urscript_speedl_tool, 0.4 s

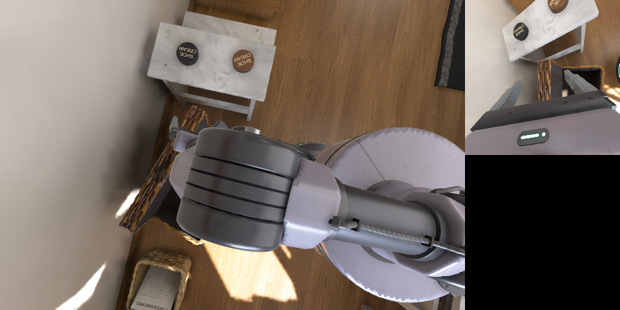R -113 807 133, -19 85 49, 89 36 -27, 104. Camera 1441, -1 100 7, 100 1 0

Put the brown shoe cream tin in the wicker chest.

speedl(in_tool([0.209, 0.075, 0.085, -0.15, 0.39, -0.39]), a=5)
rq_move(14)
